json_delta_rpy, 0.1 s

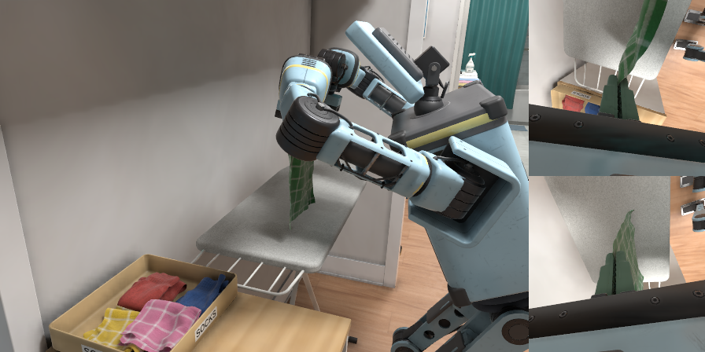R 425 -133 1167, 21 -1 -98, -97 9 -21, 2. L 446 75 1166, 21 -3 -98, -97 9 -21, 2. Base. Camera 179 1155 1466, 29 -90 -33, -95 -30 -1

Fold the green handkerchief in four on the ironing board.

{"right": {"position": {"x": -1.7, "y": -0.9, "z": -2.6}, "rotation": {"roll": -0.5, "pitch": 0.0, "yaw": 0.4}, "grip": 0.00}, "left": {"position": {"x": -1.7, "y": -0.1, "z": -3.2}, "grip": 0.01}}
